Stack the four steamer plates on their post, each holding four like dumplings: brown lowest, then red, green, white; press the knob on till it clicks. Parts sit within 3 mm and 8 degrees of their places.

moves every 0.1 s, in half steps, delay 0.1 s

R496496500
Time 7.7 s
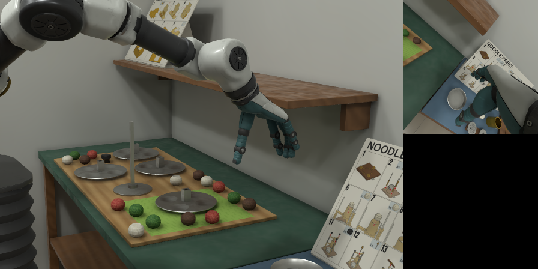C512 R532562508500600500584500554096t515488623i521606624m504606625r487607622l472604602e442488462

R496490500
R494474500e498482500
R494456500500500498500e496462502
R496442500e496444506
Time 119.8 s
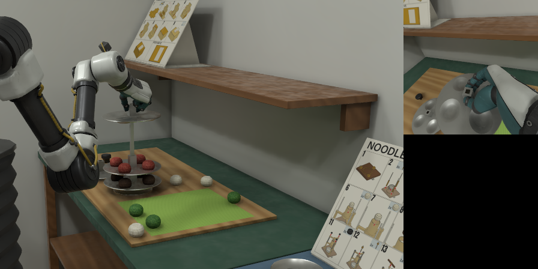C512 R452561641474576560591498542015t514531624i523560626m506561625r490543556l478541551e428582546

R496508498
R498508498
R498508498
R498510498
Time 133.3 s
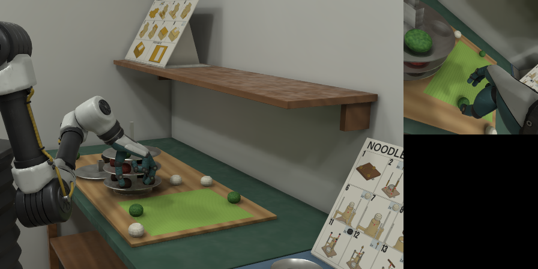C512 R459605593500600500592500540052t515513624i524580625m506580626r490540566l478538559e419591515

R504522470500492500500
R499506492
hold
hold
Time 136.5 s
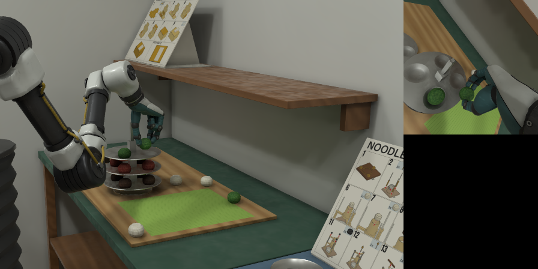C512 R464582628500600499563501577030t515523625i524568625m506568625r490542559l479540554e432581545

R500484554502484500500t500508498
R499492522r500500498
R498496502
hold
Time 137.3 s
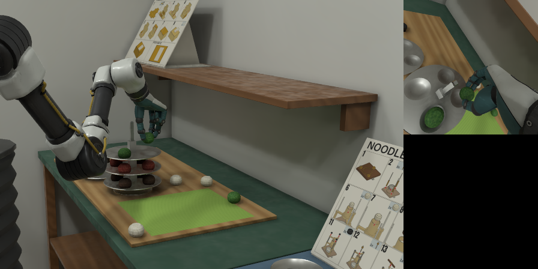C512 R464583638500600500556500583028t515524624i523568625m506567625r490542557l478541553e431577554

R498534496
R498514498
hold
hold
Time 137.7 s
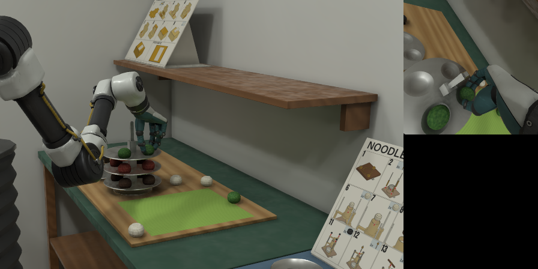C512 R465590638500600500556500583028t515524624i523568625m506567625r490542557l478541553e430580550

hold
Rt500504500i500498500m500498500
Rt500499500i500500501m500499500
R498494498t500498500i500502500m500502500
R498490498t500496500i500504500m500504500
R498472498t500490500i500510500m500513500r500500502l500500502
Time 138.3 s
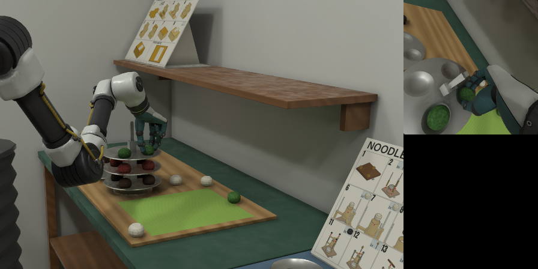C512 R465590638500600500556500583031t515522625i524568626m506568626r490542557l478541553e430580550

R502458496t500491500i500510500
R531466490500496500500r500498506l501498503
R565492480500494500500i500503500l501498503
R588522472500492498500r500499505l500499504
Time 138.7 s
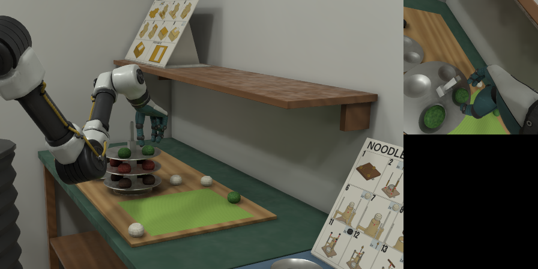C512 R467585637500600500555500584051t515513624i524579625m506580626r490541560l478540555e433578551

R592540470502492498500r500500502l500500503
R590550470502492500500r500500502
R586550468502494500500
R586550468502494498500t500501500
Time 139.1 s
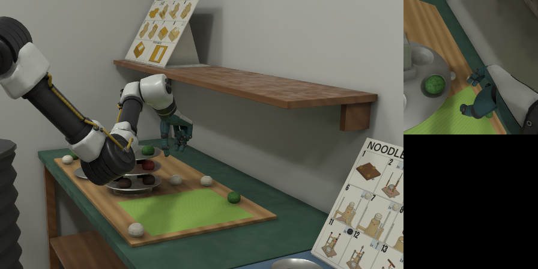C512 R486592631500600500550499587053t515513624i524580626m506581626r490540565l478539559e451573538

R588550466502492498500
R590548464502492500500
R592542464502494500500
R594534464500494500500
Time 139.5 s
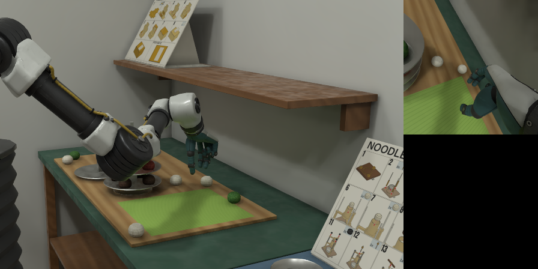C512 R504604624501600501545499589052t515513624i524580626m506581626r490540566l479539559e461566528

R594524464500494500500
R582510467498494500500
R564500474
R533496486
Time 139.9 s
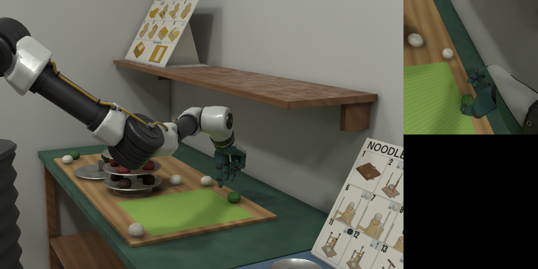C512 R523610616500600501541499591052t515513624i524580626m506581626r490540566l479539559e466559528

hold
hold
R496496498
hold
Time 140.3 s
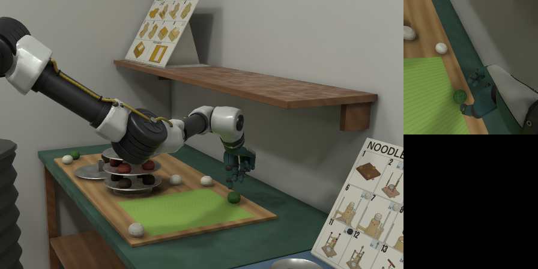C512 R528610614500600500541500591052t515513624i524580626m506581626r490540566l479539559e467558530

hold
R498522498500498500500t500505500i500495500m500494500
R496546498
R496550498t500505500i500495500m500494500
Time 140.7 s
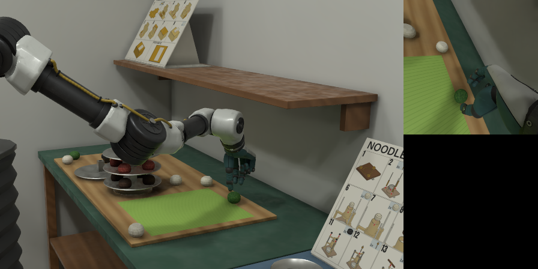C512 R528613614500600500540500592047t515516624i524577626m506578626r490540566l479539559e467558530

R496532500t500504500i500494500m500494500
R498514498t500504500i500494500m500494500
Rt500504500i500494500m500494500
Rt500504500i500494500m500494500
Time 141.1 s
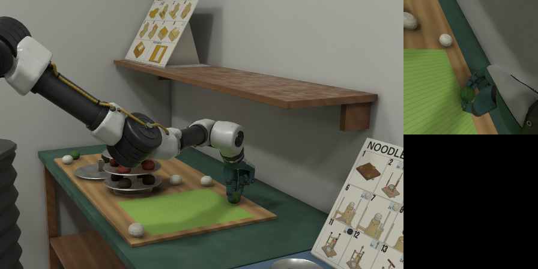C512 R528620614500600500540500592035t515520625i524570626m506570626r490540566l479539559e464561533

Rt500501499i500498499m500498499
Rt500506499i500498499m500498499r500500499
Rt500509498i499498499m500498498r500500497l501500497
Rm500497499
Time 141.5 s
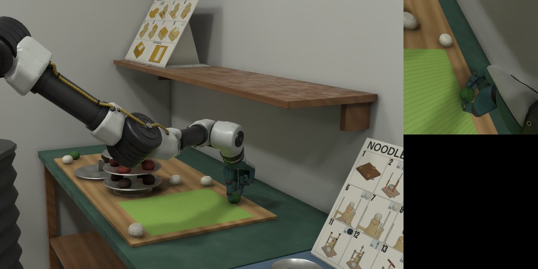C512 R528620614500600500540500592033t515521624i524568625m507569626r490540565l479539559e464561533

R496492500t501507499r500500497
R496474500t501505500i500497500r500500497l500500498
R494454500
R472444504502492498500r500501498l500501498
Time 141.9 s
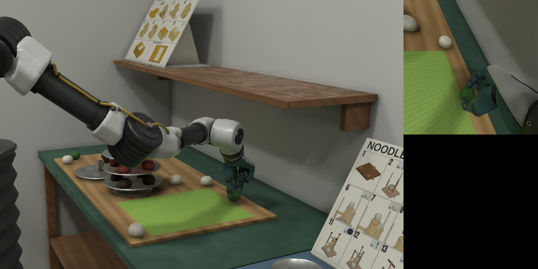C512 R528617614500600500540500592031t515522624i523568626m507568625r490540561l479539555e465560533

R443446512504482496500
R413454518506472494500
R401462523508468493500t500507499i500496499m500496499r499501499
R398462529508466493500t500508498
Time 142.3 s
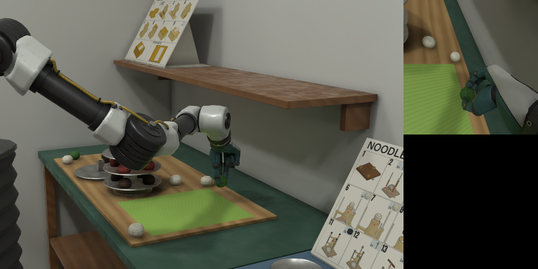C512 R515607618504600503527496596031t515522625i524567626m507568625r490541560l479540554e467559524

R402456531506466494500t501509498i500495499m499495499r500501499l500500499
R406448534504466496500r500501498
R410442538502466496500i499496499l500501499
R415438544500466498500m500496499
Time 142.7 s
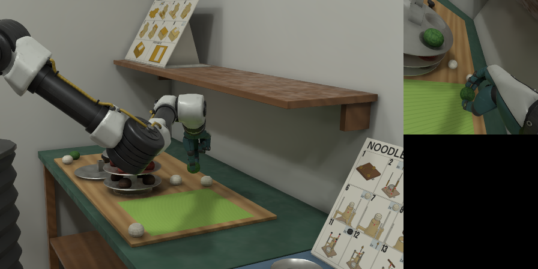C512 R496598625507599508502492600029t515523624i524566625m506567625r490542558l478541553e466560521

R417438548498466498500t501506499i499497499m500498499
R421438551498464500500r500500501l501499501
R425442555496464500500
R426452557494464500500t500506499
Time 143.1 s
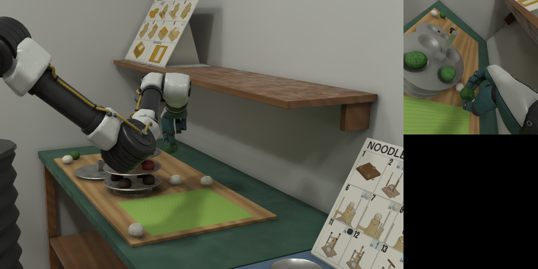C512 R480586635506599509477493597029t515523624i523567625m506567625r490542558l479541553e461564534

R422462557492462503500
R419474555490462505500
R421482553490466505500
R433488547492472505500
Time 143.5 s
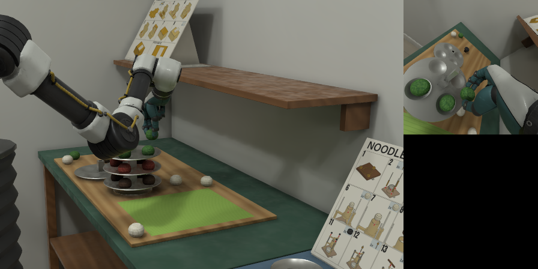C512 R464580648502600504452498588029t515523624i523567625m506567625r490542559l479540553e450564556

R448490536494476502500
R473494518
R488494505498496500500
R498496498500500500500
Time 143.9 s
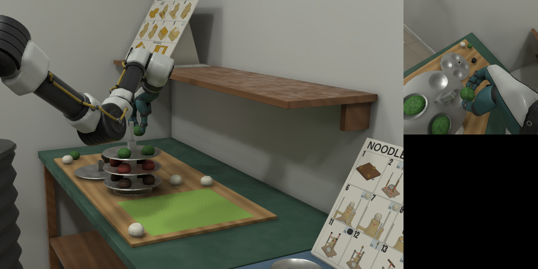C512 R456579654500600500441500581029t515523624i523567625m506567625r490542559l479540553e441560570

hold
R498502498
R498530498
R496558498
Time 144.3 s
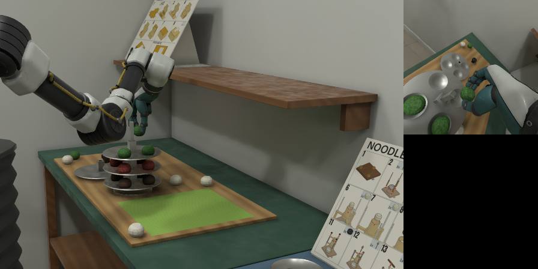C512 R456580655500600500441500581029t515523624i523567625m506567625r490542559l479540553e441559570

R496556498
R498536498
R498512498
R498502496
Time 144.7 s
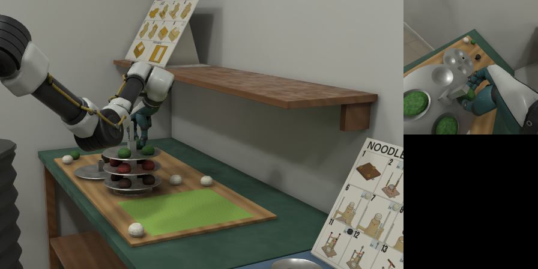C512 R456591655500600500441500581029t515523624i523567625m506567625r490542559l479540553e439563568

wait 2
Rt500504500i500498500m500498500r500500501
Rt500501500i500499500m500499500r500500501
R498494498t500499500i500501500m500501500r500500499
R498490498t500497500i500503500m500503500r500500499
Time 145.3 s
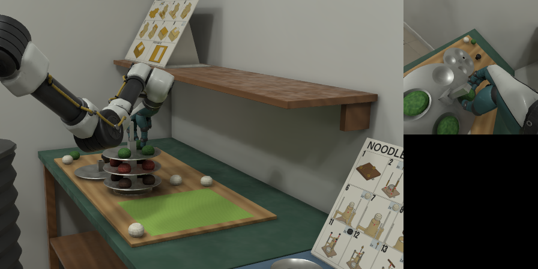C512 R456591654500600500441500581030t515523625i524567625m506567626r490542559l479540554e439563567

R498472498t500495500i500505500m500505500
R494456504t500491500i500512500m500512500r500499503l500500502
R480458529505504492500t500493500r500498503l500498503
R462476559509508485500r500498504
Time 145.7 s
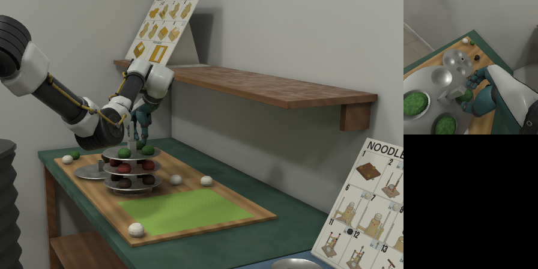C512 R456586655500600500441500581042t515517625i524573626m506574626r490541560l479540554e440562568

R445506578513510481500r500499503l500499503
R441528582515510479500
R441548578515510477500r500500502
R444558570515512477500l501500501
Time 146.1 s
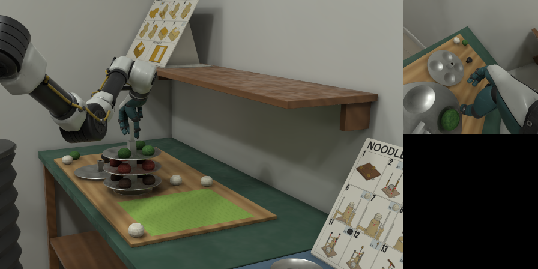C512 R447587670512599507446500584053t515513625i524580625m506580625r490540564l478538558e426560578

R446566562517510477500r500500502l500501501
R448568556515510477500r500501501
R457558543513508481500
R466542532509506485500
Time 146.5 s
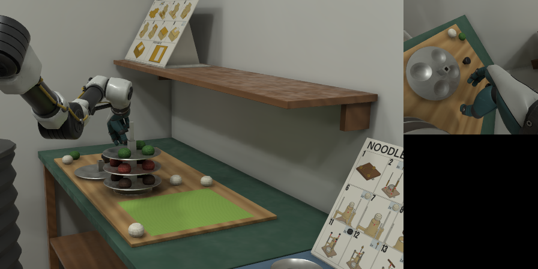C512 R438600684528595514453501588053t515513625i524580625m506580625r490540566l478539559e412559582

R483522515
hold
R500500496502500500500
hold
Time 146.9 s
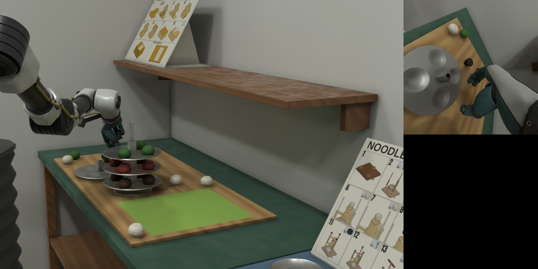C512 R434606689534592517455500589053t515513625i524580625m506580625r490540566l478539559e407557584

hold
hold
B505503504
B514509511
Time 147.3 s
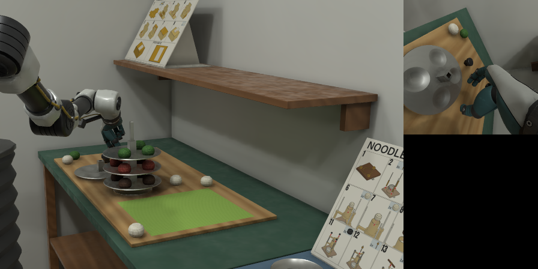C512 R434606689534592517455500589053t515513625i524580625m506580625r490540566l478539559e407558584

B524516519
B532522525
R493502509 B537526530
B540528532
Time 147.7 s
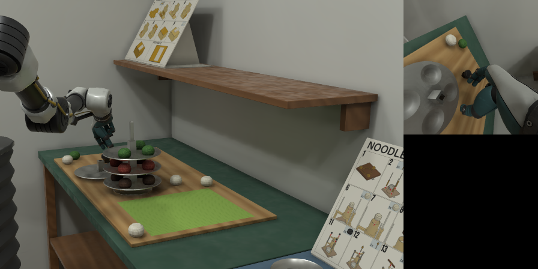C512 R421606701533592519451499587053t515513625i524580625m506580625r490540566l478539559e399558596

B539527531
B536525529
B530521525
B522515518
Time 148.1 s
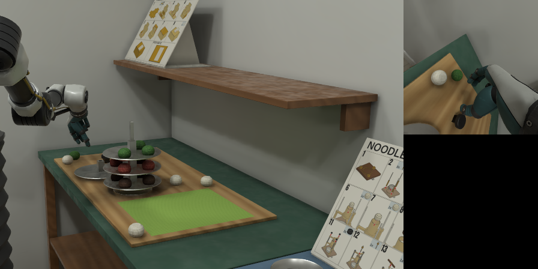C512 R395606725532592522443500582053t515513625i524580625m506580625r490540566l478539559e384558617

B512508510
hold
hold
hold
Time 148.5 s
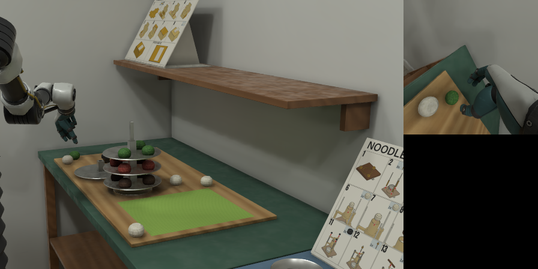C512 R384606733531592523440500580053t515513625i524580625m506580625r490540566l478539559e377559624

hold
hold
hold
hold
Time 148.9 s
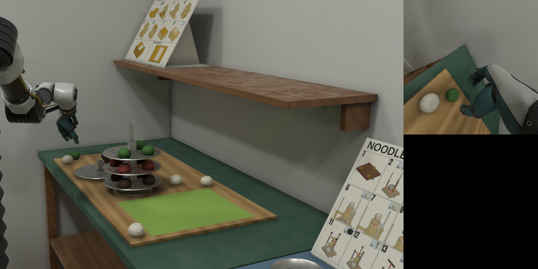C512 R385606732531592523440500580053t515513625i524580625m506580625r490540566l478539559e377558624

hold
hold
hold
R506530496t500505500i500495500m500495500
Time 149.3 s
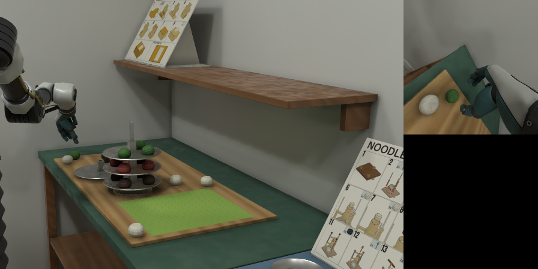C512 R385606732531592523440500580053t515513625i524580625m506580625r490540566l478539559e377558624

R510562493500502498500
R509568491t500505500i500495500m500495500
R502542496t500505500i500495500m500495500
R498518498t500504500i500495500m500495500
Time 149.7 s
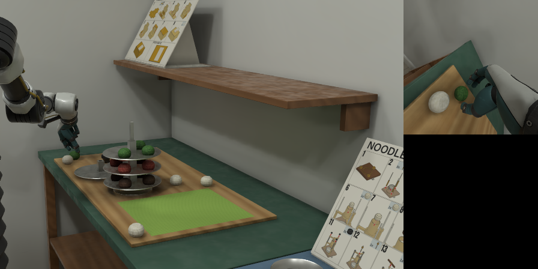C512 R387616731532592522441501581043t515517625i524575625m506575625r490540566l478539559e378557625

Rt500505500i500495500m500495500
Rt500505500i500495500m500495500
Rt500502500i500497500m500495500
Rt500500499i500500499m500495500
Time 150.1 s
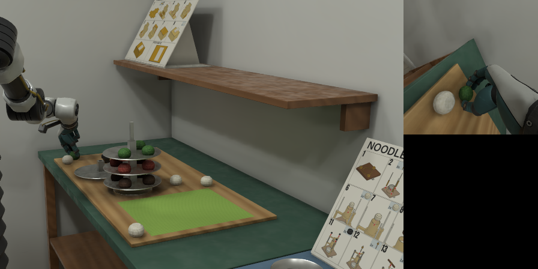C512 R387619731532592523441500581033t515522625i524570626m506569625r490540566l478539559e378556625

Rt500504499i500498499m500499499
Rt501509498i500496499m500499499r500500499l501500499
R500492496r500500497l501500497
R500474496t500507499m500498499
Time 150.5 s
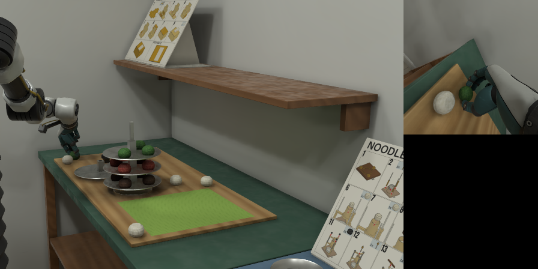C512 R387619731532592523441500581031t515522624i524569625m506567625r490540566l479539559e378556625

R500456496r500500497l500500498
R507446486500504500500m500497499r499500497l500501498
R516448471500510500500
R531454454500518500500t501506499i499496499r500501498l500501498
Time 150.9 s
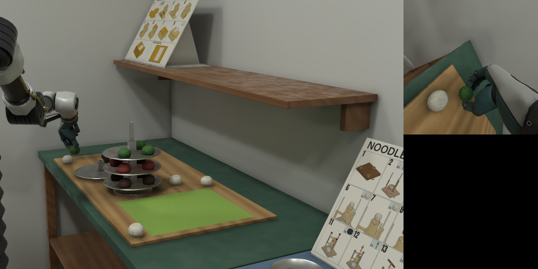C512 R387612730532592523442500581030t515523624i524569625m506567625r490540562l479540556e378560623

R540460441498522500500t501507499
R549464427498526500500i499495499r500501498
R555462418498530500500m500497499l500500499
R558462412498534500500r500501498
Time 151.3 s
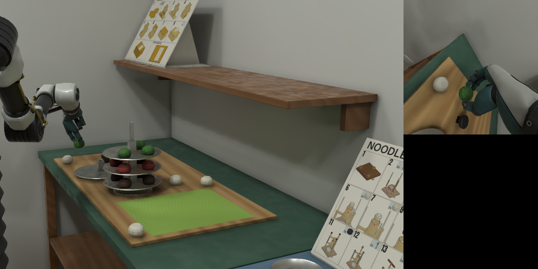C512 R395604719534592517454500589029t515524624i524568625m506567625r490541560l478541554e380571613

R560462410500534500500l500500499
R562464406500534500500
R562464408498534500500
R560464408498534500500
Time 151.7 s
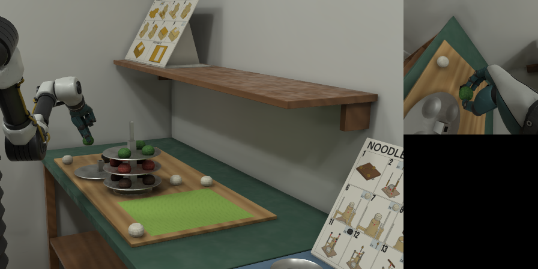C512 R407597699537593509477500597028t515524624i524567625m506566625r490542558l478541553e385580600

R560464406498534500500
R558464406500534500500
R558462406500534500500
R558464406498534500500
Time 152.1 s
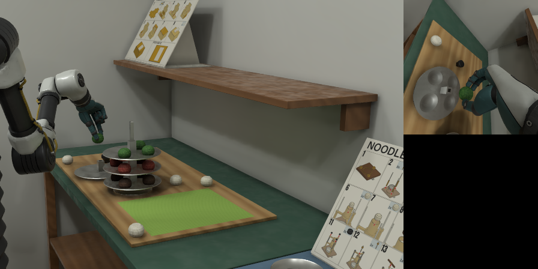C512 R420590680537593500500500600028t515524624i524567625m506566625r490542558l478541553e393585589

R558464404498534498500
R558462404498534498500
R554462408500534498500
R547466421498530496500
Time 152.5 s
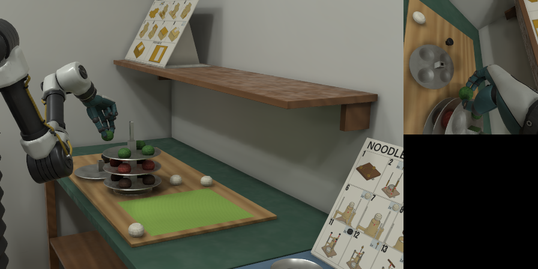C512 R431583660536593491524500597028t515524624i524567625m506566625r490542558l478541553e408586578

R532476440498524496500
R518484465498514498500
hold
hold
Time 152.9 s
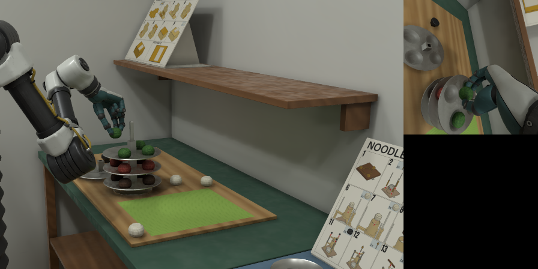C512 R438579646536592485540499592028t515524624i524567625m506566625r490542558l478541553e422581569

hold
hold
hold
R498500502
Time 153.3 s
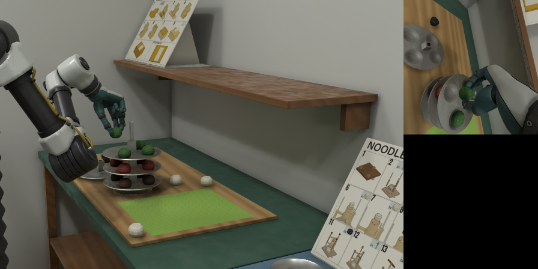C512 R438578646536592484540500592028t515524624i524567625m506566625r490542558l478541553e423581569

hold
R496498502t500507499
hold
hold
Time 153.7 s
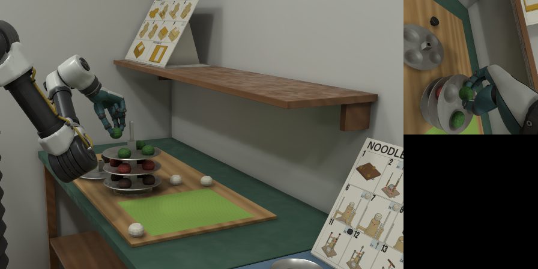C512 R439579646536592484540500592027t515524624i524567625m506566625r490542558l478541553e422581569

R496530500500502500500
R494560500
R494560500
R496536500
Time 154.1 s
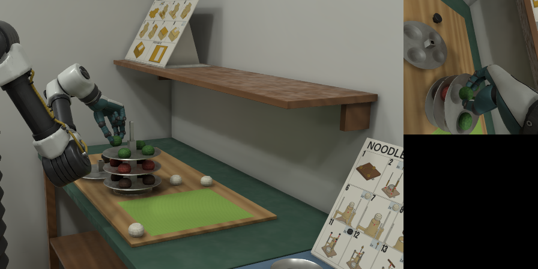C512 R438587646535592484541500591027t515525624i524567625m506566625r490542558l478541553e419583566

R498514500
hold
R496498500
hold
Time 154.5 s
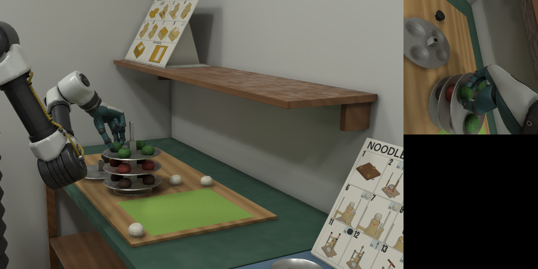C512 R438590646535592484541500591027t515525624i524567625m506566625r490542558l478541553e417585563

hold
R498496500
hold
Rt500503500i500498500m500499500
Rt500499500i500499500m500499500
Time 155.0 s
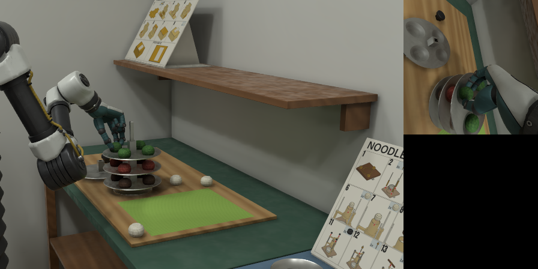C512 R438590646535592484541500591027t515525624i524567625m506566625r490542558l478541553e417585563

Rt500498500i500502500m500502500
R498494500t500496500i500505500m500504500
R498482500t500495500i500508500m500508500r500500502l500500502
R498462500i500505500r500500503
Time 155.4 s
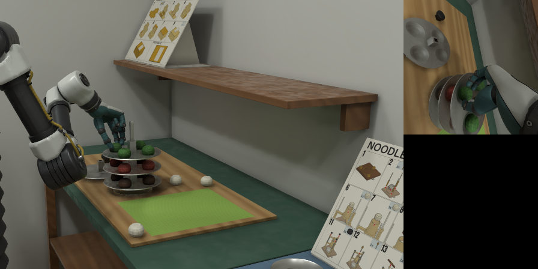C512 R438590646535592484541500591034t515521625i524571625m506569625r490542558l478541553e417585563

R493458511502506506500r500499504l501498503
R486468529509514515500i500501500m500502500r499500503l501498503
R479492541514522523500r500500502l501499504
R477512546516524525500r500500502l500500503
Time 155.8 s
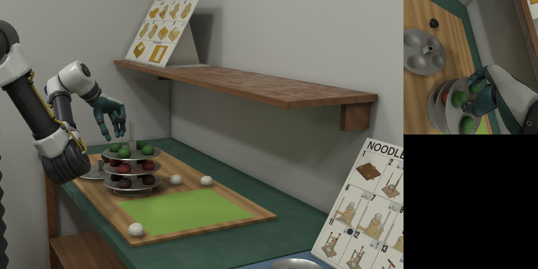C512 R436584650528595486547499588042t515518625i524575625m506575625r490542562l479539557e418583570

R477526546516524527500r500500502
R477530546518524525500t500501500l500500501
R477534546520526525500r500499501
R477534546522526525500r500499501
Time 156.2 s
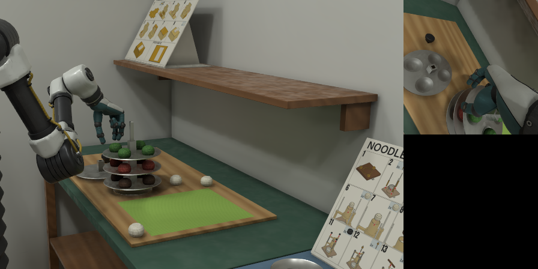C512 R431590660508600495562499579042t515518625i524575625m506575625r490542564l479539559e413584576

R477534544522524523500r500499501
R477534544524524522500r500499501
R477534544524526522500
R477534542523526520500
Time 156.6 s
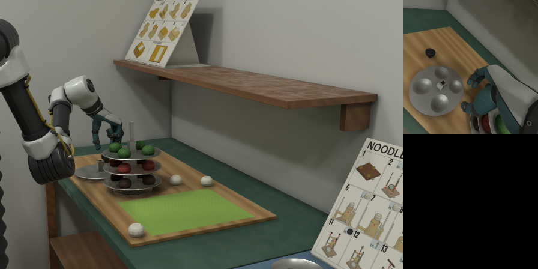C512 R427597670492599511575499566042t515519625i524575625m506575625r490540566l479539559e407586577

R477534542525524518500
R475532542525524518500
R476532538525522518500
R480526533523520515500
